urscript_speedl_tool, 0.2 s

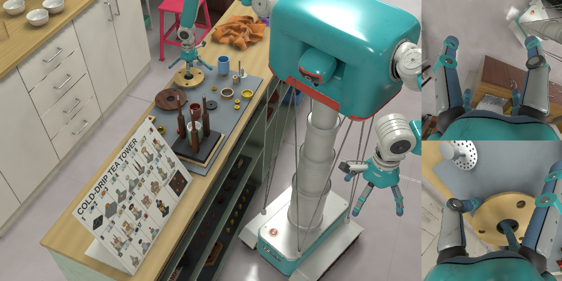R -156 1283 1646, 0 100 0, -12 0 -99, 50, tips 0 -31 123, 97 0 108, 0 32 123, -97 0 108. L 357 905 642, 0 100 0, -69 0 73, 126, tips 0 73 123, 73 0 123, 0 -73 123, -73 0 123. Base. Camera 2118, -4 73 68, 100 5 0

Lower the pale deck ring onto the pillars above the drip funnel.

speedl(in_tool([0.000, 0.000, 0.000, 0.00, 0.00, 0.00]), a=5) # right
rq_move(195) # right
set_thumb([0.000, 0.023, -0.004]) # right
set_index([0.000, 0.000, 0.000]) # right
set_middle([0.000, -0.033, -0.007]) # right
set_ring([0.000, 0.000, 0.000]) # right
speedl(in_tool([0.000, 0.000, 0.000, 0.00, 0.00, 0.00]), a=5) # left
rq_move(0) # left
set_thumb([0.000, 0.000, 0.000]) # left
set_index([0.000, 0.000, 0.000]) # left
set_middle([0.000, 0.000, 0.000]) # left
set_ring([0.000, 0.000, 0.000]) # left
set_base([0.000, 0.000, 0.00])
